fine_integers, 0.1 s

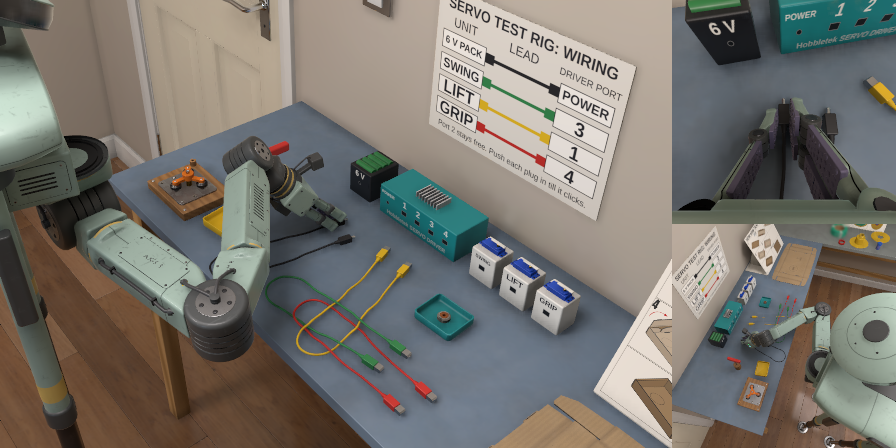R 691 -19 28, 68 1 -74, 1 -100 0, 13. Base. Camera 137 -1165 1013, 35 70 -62, 90 -44 0
69094,-1868,2777,-29248,-83,-11364,1298,0,0,0

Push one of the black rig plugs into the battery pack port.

69160,-1733,3077,-29202,-81,-11313,45,1,-13,0
